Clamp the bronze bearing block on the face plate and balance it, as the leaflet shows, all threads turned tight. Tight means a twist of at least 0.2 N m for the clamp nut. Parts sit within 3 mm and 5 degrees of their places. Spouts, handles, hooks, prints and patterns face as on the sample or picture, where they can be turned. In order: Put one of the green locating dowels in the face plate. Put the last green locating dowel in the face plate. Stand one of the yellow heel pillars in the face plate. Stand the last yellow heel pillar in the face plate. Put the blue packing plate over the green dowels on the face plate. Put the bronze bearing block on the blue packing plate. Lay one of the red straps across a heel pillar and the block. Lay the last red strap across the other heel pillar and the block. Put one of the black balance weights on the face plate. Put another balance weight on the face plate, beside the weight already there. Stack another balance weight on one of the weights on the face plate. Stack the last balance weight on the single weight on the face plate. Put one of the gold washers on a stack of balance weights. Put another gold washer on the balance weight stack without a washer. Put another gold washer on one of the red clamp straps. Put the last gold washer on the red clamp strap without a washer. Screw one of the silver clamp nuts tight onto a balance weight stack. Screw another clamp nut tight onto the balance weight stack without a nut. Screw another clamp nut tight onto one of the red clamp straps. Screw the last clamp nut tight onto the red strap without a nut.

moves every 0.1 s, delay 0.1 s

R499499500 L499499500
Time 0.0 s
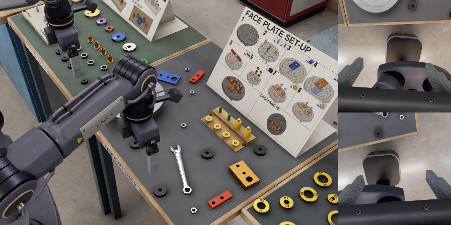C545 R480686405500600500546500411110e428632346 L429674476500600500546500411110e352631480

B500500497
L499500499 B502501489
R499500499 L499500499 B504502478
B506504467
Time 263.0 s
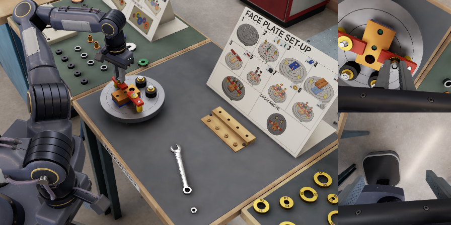C545 R448686355500600500464500407110e370632354 L453733529500600500433500574015e380684554

L499500499500537500500
L499500499500520500500
L499500499500507500500
hold
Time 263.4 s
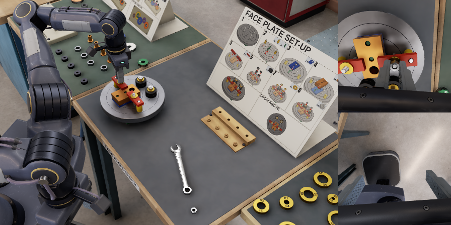C545 R448686355500600500464500407110e370632354 L453733529500600500462500593015e380685555

hold
L499500499500500500511
hold
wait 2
L500499500
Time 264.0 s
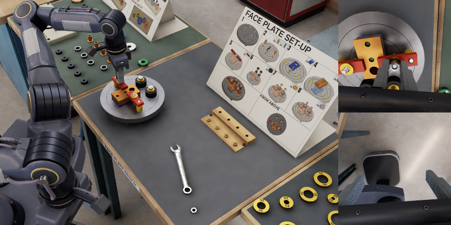C545 R448686355500600500464500407110e370632354 L453734528500600500463500593026e380685555

hold
L499499500500498500500
L499499500500489500500
L499499499500477500500
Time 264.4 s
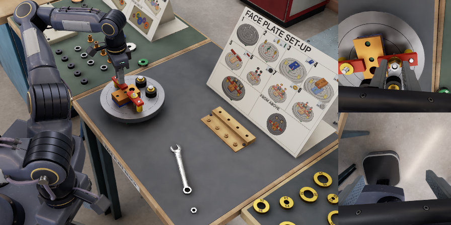C545 R448686355500600500464500407110e370632354 L453733529500600500460500592026e380684554

L499499499500460500500
L499500500500447500500
L499500500500441500500e495470483
L500499500501439500500
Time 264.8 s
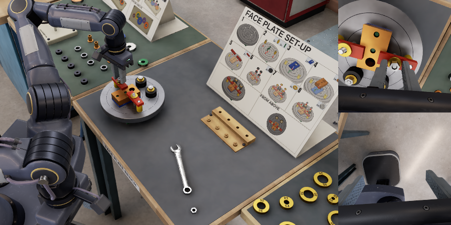C545 R448686355500600500464500407110e370632354 L453734529500600500414500551026e378672548

L500499499500440500500e498470480
L499499499500440500500
L499499500500439499500e500471477
L500499500500439499500
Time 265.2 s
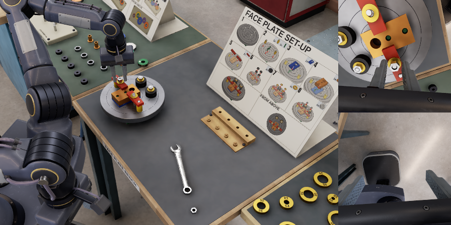C545 R448686355500600500464500407110e370632354 L453733528500600500403500478026e377663542

L499500500500440500500e505472476
L499500500500441500500
L500499500500439500500e508475474
L499499499500440500500
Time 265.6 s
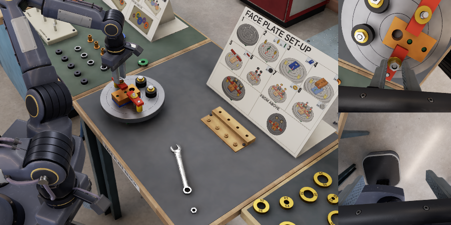C545 R448686355500600500464500407110e370632354 L453733529500600500456500410026e379650531

L499499499500440500500
L499500500500439500500e510481477
L500500500500439500500
L499499500500440499500
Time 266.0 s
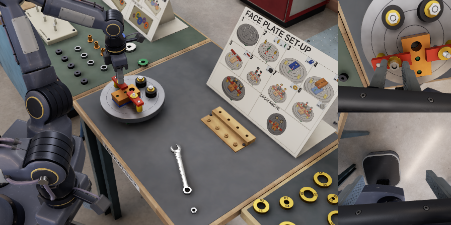C545 R448686354500600500464500407110e370632354 L453733528500600500542500409026e383641520

L499499500500439499500
L499500500500439500500e509490485
L500500500500440500500
L500499500500439500500
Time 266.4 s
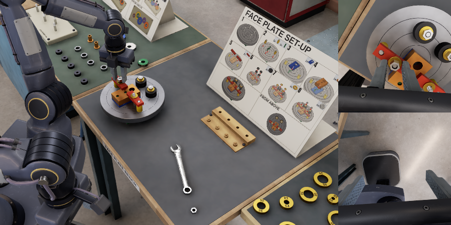C545 R448686354500600500464500407110e370632354 L453734528500600500599500483026e389635511

L499499500500439500500
L499500500500443499500
L499500500500454499500
L499500499500467500474
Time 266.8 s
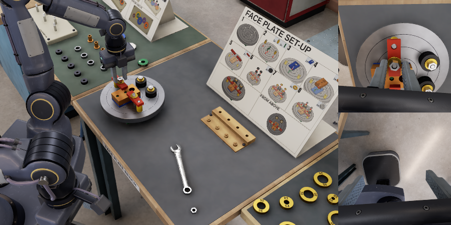C545 R448686354500600500464500407110e370632354 L453733529500600500583500556026e391633506

L499499500500483500500
L499499500
hold
hold
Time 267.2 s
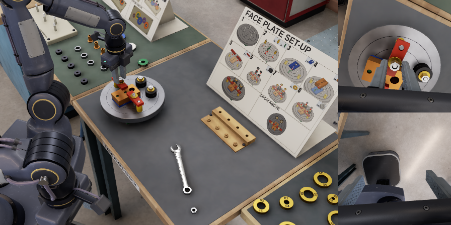C545 R448686354500600500464500407110e370632354 L453733529500600500561500579015e392632505

L499500499500500500500
L499500499500502500500
L499500499500511500500
L499500499500524500500e496503506
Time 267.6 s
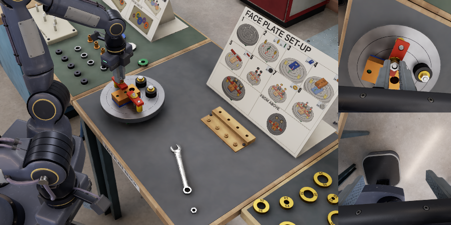C545 R448686355500600500464500407110e370632354 L453733529500600500562500578015e392632505

L499500499500541500500
L499500500500554500500
L499500500500560500500
L499500500500561500500e491507515
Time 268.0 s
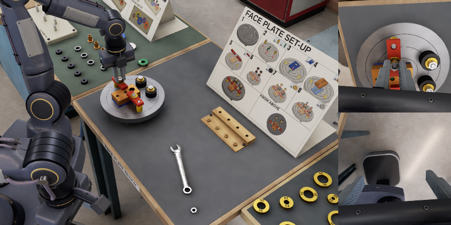C545 R448686354500600500464500407110e370632354 L453733529500600500597500526015e389634509

L499500499500562500500
L499500499500561500500
L499500499500561500500e490512518
L499500499500561500500
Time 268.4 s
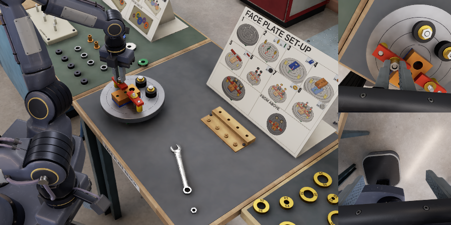C545 R448686355500600500464500407110e370632354 L453733529500600500581500441015e385638516

L499500499500561500500e489517523
L499500499500561500500
L499500499500562500500e489522526
L499500499500561500500
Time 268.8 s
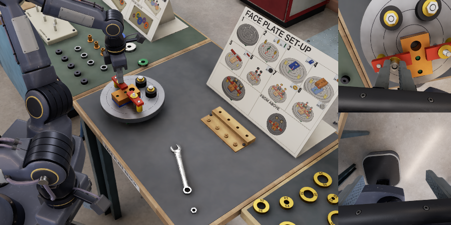C545 R448686355500600500464500407110e370632354 L453734529500600500504500400015e381646526

L499500499500560500500e491526527
L499500499500561500500
L499500499500561500500e495530527
L499500499500561500500
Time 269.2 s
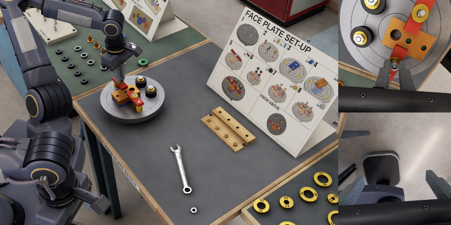C545 R448686355500600500464500407110e370632354 L453734529500600500433500426015e378654534

L499500499500562500500e498533525
L499500499500561500500
L499500499500560500500e502532522
L499500499500561500500
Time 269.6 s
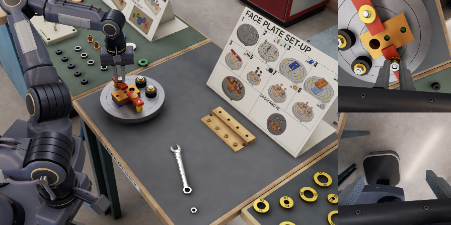C545 R448686355500600500464500407110e370632354 L453734529500600500400500505015e377667545

L499500499500560500500e505533519
L499500499500562500500
L499500499500562500500
L499500499500559500500e508530513
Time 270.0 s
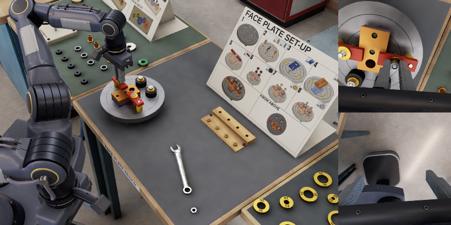C545 R448686355500600500464500407110e370632354 L453734529500600500451500587015e380683554

L499500499500547500500
L499500499500533500500
L499500499500518500500
hold
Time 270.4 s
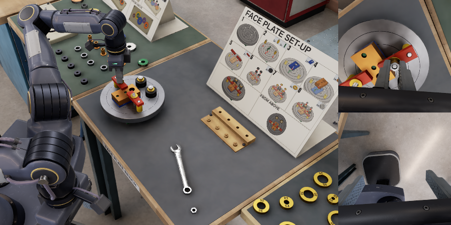C545 R448686355500600500464500407110e370632354 L453734529500600500507500600015e382690557

hold
hold
L499500499500499500511
hold
hold
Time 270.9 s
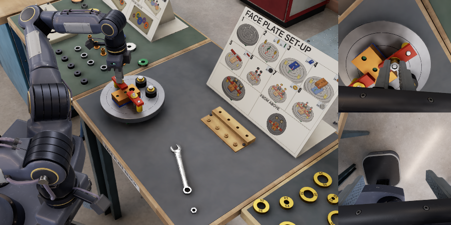C545 R448686355500600500464500407110e370632354 L453734529500600500513500599019e382691557

hold
L499499500
hold
L499499500500494500500
L499499500500484500500e498495498
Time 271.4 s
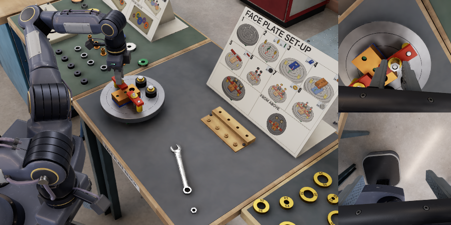C545 R448686355500600500464500407110e370632354 L453734529500600500512500599026e382690557

L499499500500469500500
L500499499500453500500
L500499499500443500500e492472488
L499499500500440499500
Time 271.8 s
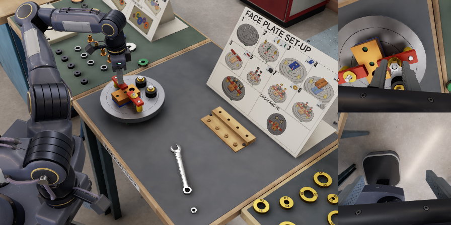C545 R448686355500600500464500407110e370632354 L453734529500600500460500591026e380681553

L499499500500440499500e493472485
L499499499500439500500
L500500499500440500500e498470482
L499500500500439500500
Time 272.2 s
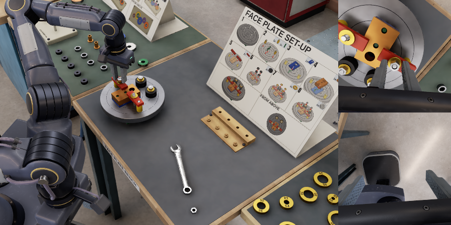C545 R448685355500600500464500407110e370632354 L453734529500600500408500539026e378672548

L499499500500440500500
L499499500500440500500e501470477
L499499499500440500500
L500499499500440499500e504473476
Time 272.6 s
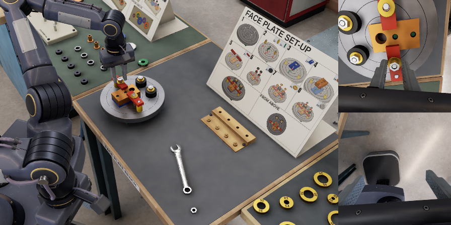C545 R448686354500600500464500407110e370632354 L453734529500600500418500443026e378655536

L500499500500440500500
L499500500500439500500e508475474
L499500500500440500500
L499500499500439499500
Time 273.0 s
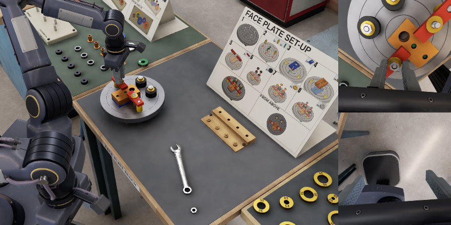C545 R448686354500600500464500407110e370632354 L453734529500600500480500402026e380647528

L500499500500439499500e510481477
L499499500500440500500
L499499500500440500500
L499500500500440500500e509490483
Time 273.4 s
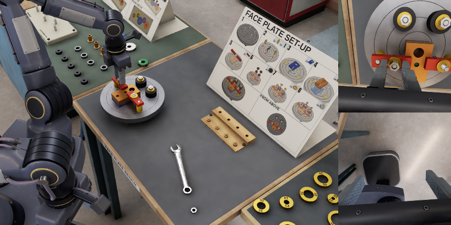C545 R448686354500600500464500407110e370632354 L453734529500600500571500429026e386637515

L500500500500439499500
L500499500500439499500
L499499500500447500500
L499500499500460500500
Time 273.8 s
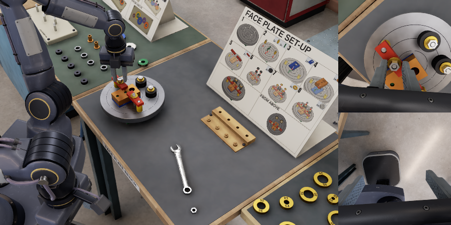C545 R448686354500600500464500407110e370632354 L453734529500600500600500510026e390634509

L499500500500476500474
L499500500500489500500
hold
hold
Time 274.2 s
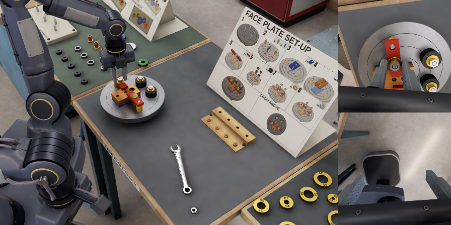C545 R448686354500600500464500407110e370632354 L453734529500600500592500539016e391633507

L499499500
hold
L499499500500506500500
L499499500500516500500
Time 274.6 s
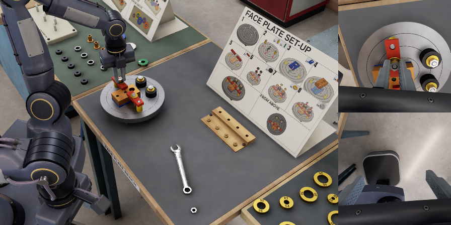C545 R448686354500600500464500407110e370632354 L453734529500600500593500536015e391633508

L499499500500531500500e493504509
L499499500500547500500
L499499500500558500500
L499499500500560500500
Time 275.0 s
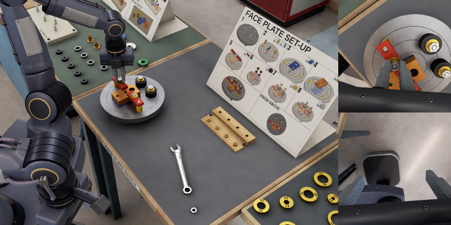C545 R448686354500600500464500407110e370632354 L453734529500600501597500476015e388635512

L499499500500561500500e489512519
L499499500500560500500
L499499500500561500500
L500499500500561500500e489518524
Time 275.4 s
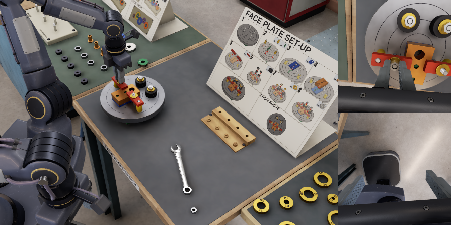C545 R448686355500600500464500407110e370632354 L453734529500600500553500415015e384639518

L500499500500562500500
L500499499500560500500e491523526
L500499499500560500500
L500499499500560500500e493527527
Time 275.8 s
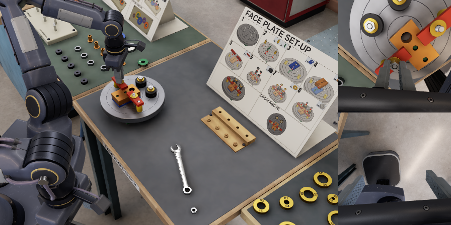C545 R448686355500600500464500407110e370632354 L453734529500600500457500409015e379650531

L499499499500560500500
L499499499500559500500e496530525
L499499499500560500500
L499499499500560500500e500532524
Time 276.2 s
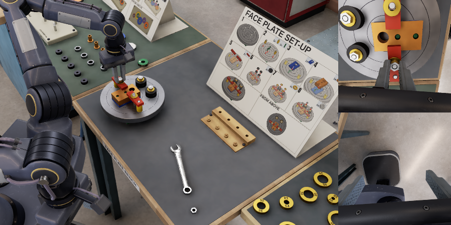C545 R448686355500600500464500407110e370632354 L453734529500600500407500464015e377659539

L499499499500561500500
L499499499500562500500e503533521
L499499499500561500500
L499499499500561500500e506531517
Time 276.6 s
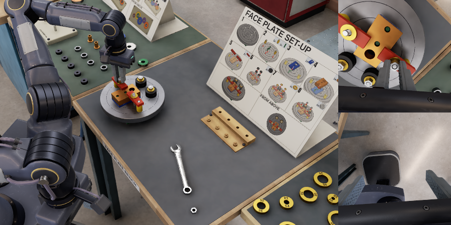C545 R448686355500600500464500407110e370632354 L453734529500600500419500558015e378676550

L499499499500561500500
L499499499500559500500e508530514
L499499499500554500500
L499499499500541500500
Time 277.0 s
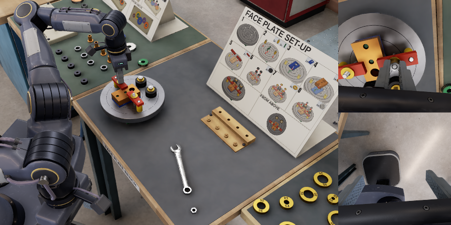C545 R448686355500600500464500407110e370632354 L453734529500600500489500599015e381688556

L499499499500526500500
L499499499500511500500
hold
hold
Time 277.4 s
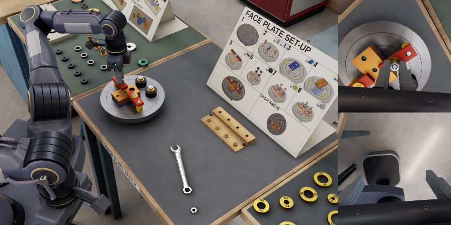C545 R448686355500600500464500407110e370632354 L453734529500600500513500599015e382690557

L499499499500500500511
hold
hold
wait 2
L499499500
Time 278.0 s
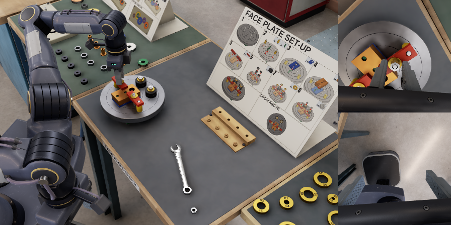C545 R448686355500600500464500407110e370632354 L453734528500600500513500599026e382690557

L499499500500498500500
L499499500500489500500e498498499
L499500500500476500500
L499500500500460500500
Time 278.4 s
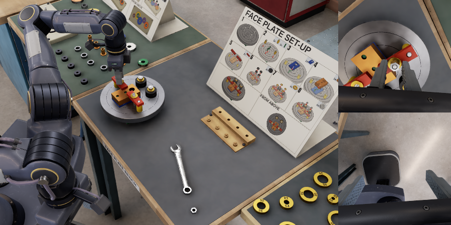C545 R448686355500600500464500407110e370632354 L453734529500600500502500600026e382690557

L499499499500447500500e492474489
L500499499500440500500
L500499499500440500500e494471486
L499499500501440500500
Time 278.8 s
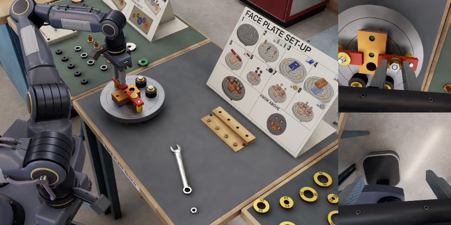C545 R448686355500600500464500407110e370632354 L453734529500600500432500574026e379680552

L499499500500440499500e495471482
L499500499500439499500
L499500499500439500500e499470479
L499499500500440500500
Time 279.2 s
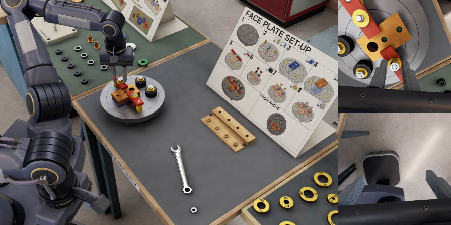C545 R448686355500600500464500407110e370632354 L453734528500600500401500484026e377663542

L500499500500440500500e503472478
L500499500500439500500
L500499499500439500500
L499499499500440500500e507474474
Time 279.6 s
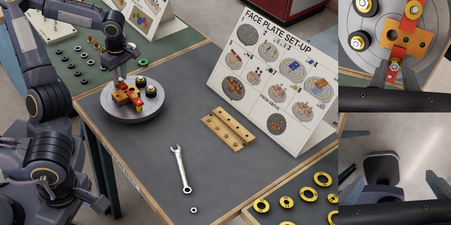C545 R448686355500600500464500407110e370632354 L453734529500600500440500420026e378654535

L499499500500439499500
L499500500500440499500
L499500500500440500500e511480476
L499500500500439500500
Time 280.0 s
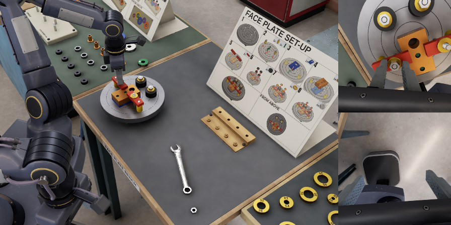C545 R448686354500600500464500407110e370632354 L453734529500600500535500406026e383641521

L500499500500440500500
L499499499500440500500e510488482
L499499499500439499500
L499500500500439499500
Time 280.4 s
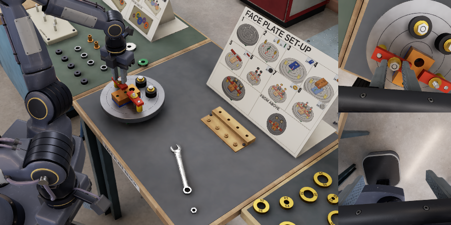C545 R448686354500600500464500407110e370632354 L453734528500600500594500467026e387636513

L499500500500442500500
L500499500500453500500
L500499500500467499474
L499500500500483499500
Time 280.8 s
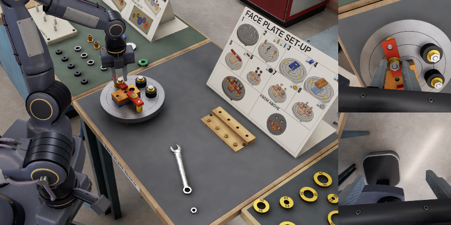C545 R448686354500600500464500407110e370632354 L453734528500600500594500534026e391633508

hold
hold
L499499500
hold
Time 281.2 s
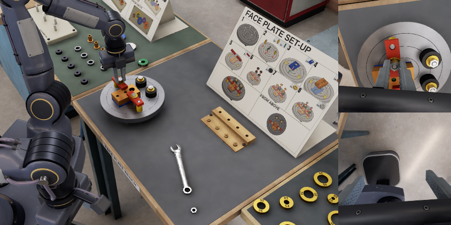C545 R448686354500600500464500407110e370632354 L453734529500600500592500539015e391633507

L499499500500502500500
L499499500500511500500e498502505
L499499500500523500500
L499499500500539500500
L499499500500553501500
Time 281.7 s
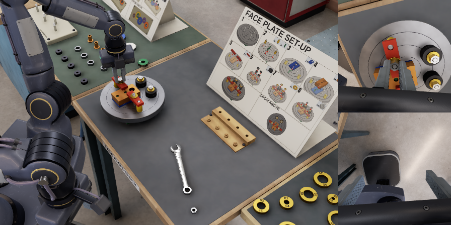C545 R448686354500600500464500407110e370632354 L453734529500600500599500517015e389634510

L499499500500559501500e491510516
L499499500500560500500
L499499500500561500500
L499499500500560500500e490513520
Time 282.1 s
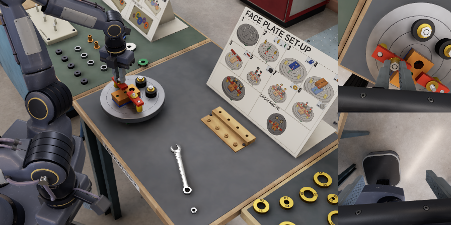C545 R448686354500600500464500407110e370632354 L453734529500600500577500436015e385638517

L499499500500560500500
L500499500500560500500e490519524
L500499499500560500500
L500499499500560500500e491524527
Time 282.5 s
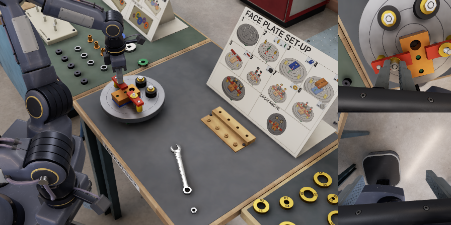C545 R448686354500600500464500407110e370632354 L453734529500600500501500400015e381646526

L500499499500561500500
L500499499500561500500e493528527
L500499499500561500500
L499499499500561500500e496531526
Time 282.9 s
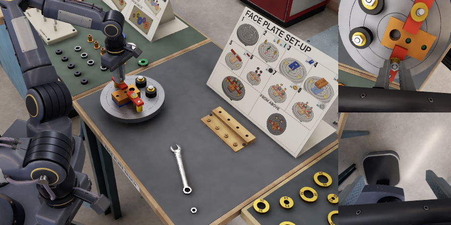C545 R448686355500600500464500407110e370632354 L453734529500600500431500428015e378654535

L499499499500561500500
L499499499500560500500e499532523
L499499499500560500500
L499499499500560500500e503532519
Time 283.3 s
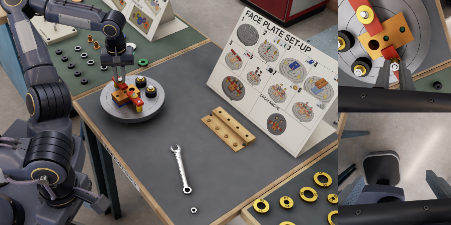C545 R448686355500600500464500407110e370632354 L453734529500600500400500508015e377667545

L499499499500561500500
L499499499500559500500e505531516
L499499499500561500500
L499499499500558500500e508530513
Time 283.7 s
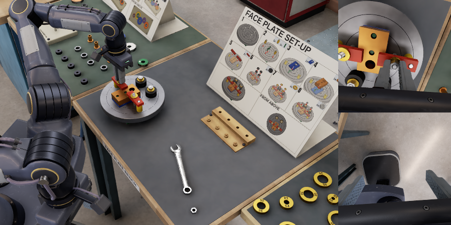C545 R448686355500600500464500407110e370632354 L453734529500600500442500582015e379680553

L499499499500548500500
L499499499500535500500
L499499499500520500500
hold
